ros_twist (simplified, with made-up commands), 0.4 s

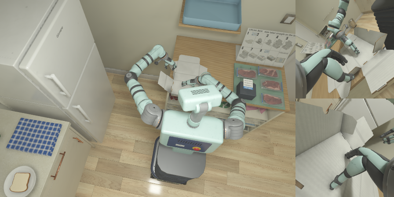R 473 -3 893, 13 2 -99, 3 100 2, 81, tips 13 -10 103, 18 89 104, 4 90 105. L 527 170 1024, -1 -2 -100, 3 100 -2, 38, tips 13 -13 105, 17 -63 105, 4 -64 105. Base. Camera -345 170 2250, 43 9 -90, 18 -98 -1

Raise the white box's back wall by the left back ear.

right_twist: {linear: {x: 0.001, y: -0.001, z: 0.000}, angular: {x: 0.00, y: -0.11, z: 0.00}}
right_gripper: {position: 0.081}
right_thumb: {thumb_x: 0.001, thumb_y: -0.002, thumb_z: -0.002}
right_index: {index_x: 0.000, index_y: 0.000, index_z: 0.000}
right_middle: {middle_x: 0.000, middle_y: 0.000, middle_z: 0.000}
left_twist: {linear: {x: 0.035, y: -0.097, z: -0.125}, angular: {x: -0.14, y: 0.00, z: 0.00}}
left_gripper: {position: 0.035}
left_thumb: {thumb_x: 0.000, thumb_y: 0.003, thumb_z: 0.000}
left_index: {index_x: 0.000, index_y: -0.005, index_z: 0.000}
left_middle: {middle_x: -0.002, middle_y: 0.002, middle_z: 0.000}
cmd_vel: {linear: {x: 0.000, y: 0.000}, angular: {z: 0.000}}
